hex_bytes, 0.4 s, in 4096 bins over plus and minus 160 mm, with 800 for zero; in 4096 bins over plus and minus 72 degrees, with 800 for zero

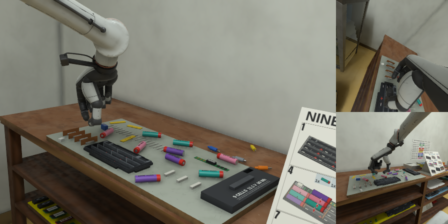R -214 331 994, 1 100 -1, -47 1 88, 21, tips 23 34 156, 25 91 157, 9 62 105, -14 57 94, -31 55 85. Base. Camera 437, 1 28 96, 100 -5 0

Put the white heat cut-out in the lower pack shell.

938BED9287FD7FC5B4E9A80681C800800800800800800800800800800800800800800800800
